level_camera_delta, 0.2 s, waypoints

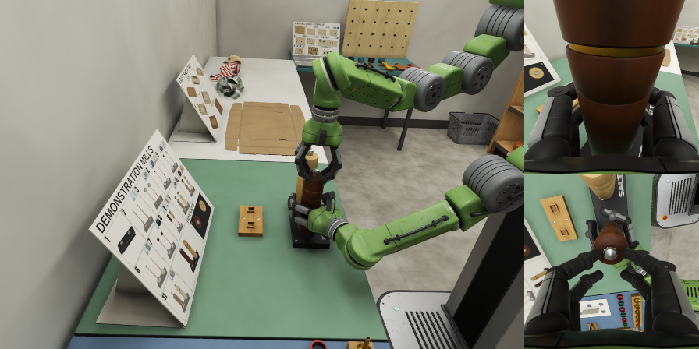R 156 455 753, 0 100 0, 99 0 -14, 27, tips 19 -21 146, 18 22 147, -18 21 146, -18 -21 146. L 136 581 811, -48 10 87, 88 0 48, 24, tips 18 20 147, 18 -20 146, -18 -20 146, -18 20 146. Base. Camera 1480, 2 52 85, 100 -5 0

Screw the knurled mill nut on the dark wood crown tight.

R506500500500464500499i500500500m500499500r500501500 L500500500500500500501t500500500i500500500m500500500r500500500
